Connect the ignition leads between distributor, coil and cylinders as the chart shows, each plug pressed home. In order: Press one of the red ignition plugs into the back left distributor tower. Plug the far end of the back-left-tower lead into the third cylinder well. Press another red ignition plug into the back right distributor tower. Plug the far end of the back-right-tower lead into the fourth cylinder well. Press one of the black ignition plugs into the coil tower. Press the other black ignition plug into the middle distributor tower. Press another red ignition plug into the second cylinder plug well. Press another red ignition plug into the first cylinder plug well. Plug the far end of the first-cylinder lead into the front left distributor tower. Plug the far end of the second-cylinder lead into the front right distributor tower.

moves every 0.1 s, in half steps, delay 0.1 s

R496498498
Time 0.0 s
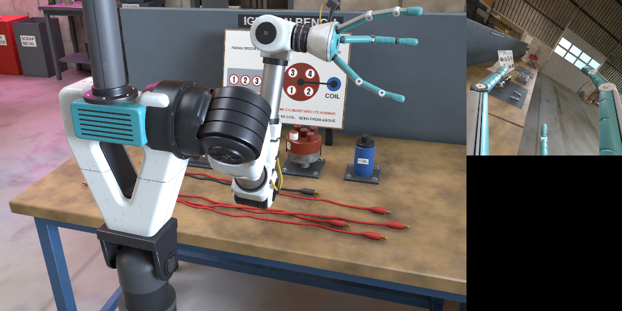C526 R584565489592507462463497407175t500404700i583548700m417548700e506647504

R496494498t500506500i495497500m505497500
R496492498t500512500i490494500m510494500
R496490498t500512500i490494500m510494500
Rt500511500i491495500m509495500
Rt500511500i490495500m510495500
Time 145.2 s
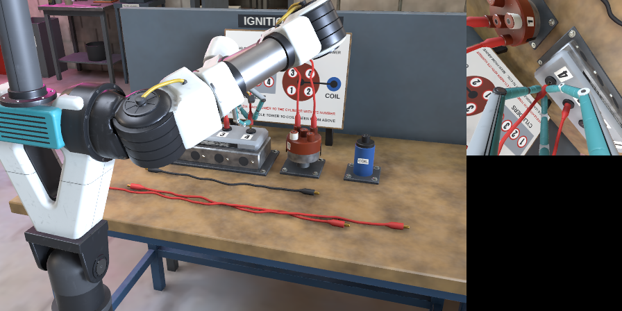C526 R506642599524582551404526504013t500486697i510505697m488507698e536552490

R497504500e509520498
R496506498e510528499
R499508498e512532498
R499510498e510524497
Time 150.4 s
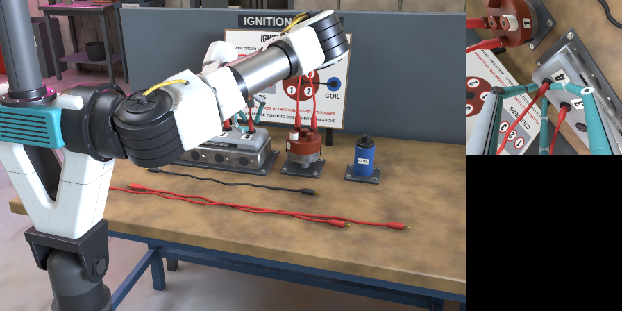C526 R505643598525582552404527504030t500478700i518510699m481511699e538557489

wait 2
R497494497
R491482486
R485464473
R474446454e508468472
R467432436499500498500
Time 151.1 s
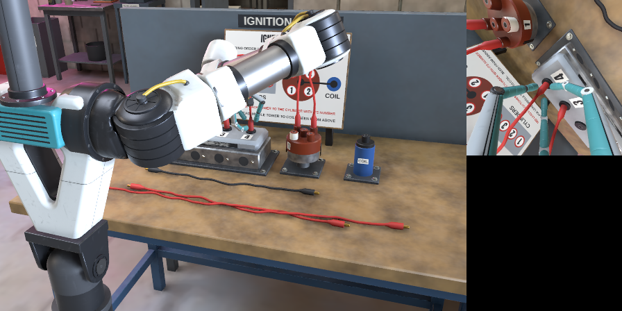C526 R504642596525582552404527504030t500478700i518510699m481511699e539556488

R464424417496496498500
R467426408489492496500
R486446415481484493500
R507474434471478488500
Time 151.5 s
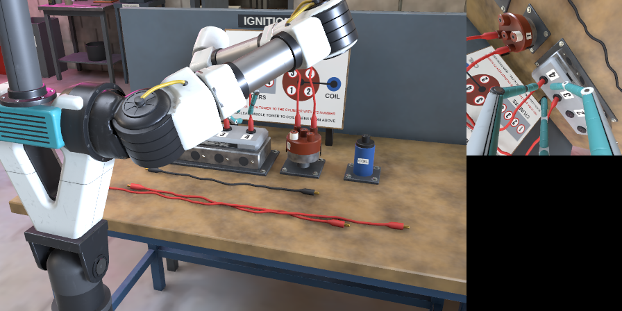C526 R500631585524582551404527501030t500478700i518510699m481511699e540549481

R525496455464472486500
R534508469462470485500
R538514473462470485500e492480499
R538514473462470485500
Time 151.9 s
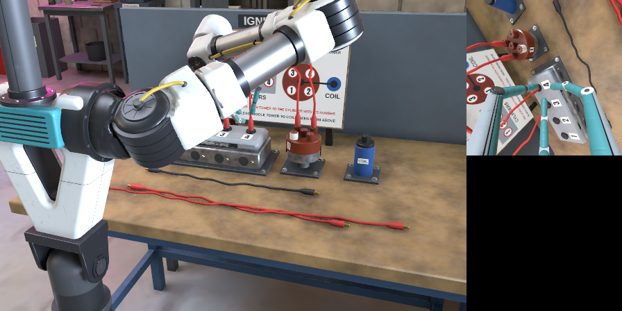C526 R502629575524588540407533484030t500478700i518510699m481511699e541545477

R538516473460470484500
R538516473460468484500
R536516475463468484500
R536516475463468484500
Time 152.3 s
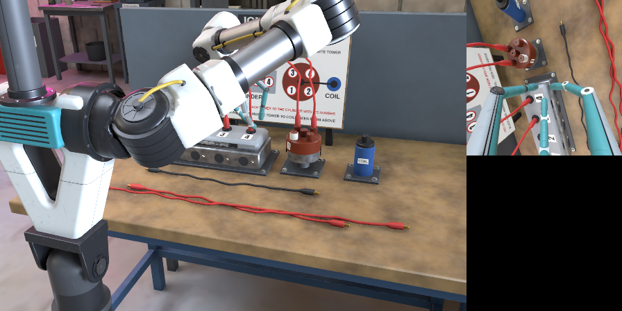C526 R509632570526593525414534461030t500478700i518510699m481511699e539542478

R538518473463470484500
R538520473463470484500
R535522473462468483500
R535522473462468483500
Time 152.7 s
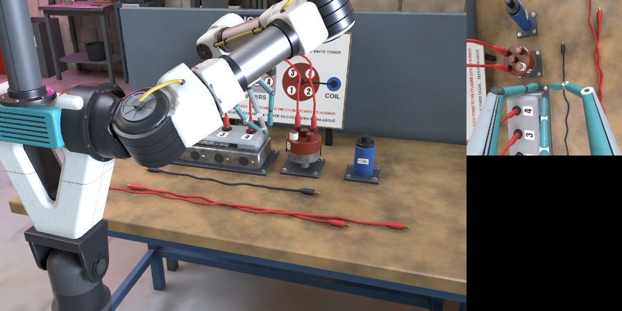C526 R516635566531595511426531441030t500478700i518510699m481511699e537542481

R535524473460468484500
R535526473462470485500
R536530472463470484500e498534525
R535532473463470484500e498536525
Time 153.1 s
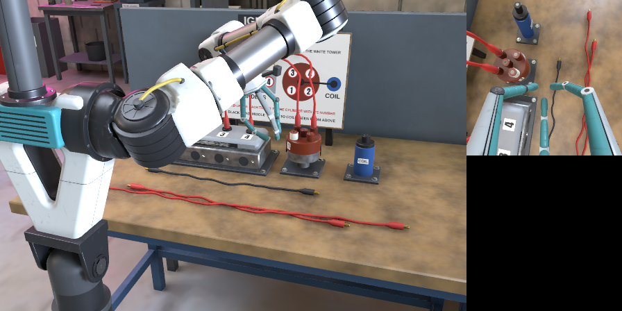C526 R522639561538592497440522423030t500478700i518510699m481511699e535543485

R535534473463468484500
R535534473463468484500
R534536472463468484500
R535540470463468484500
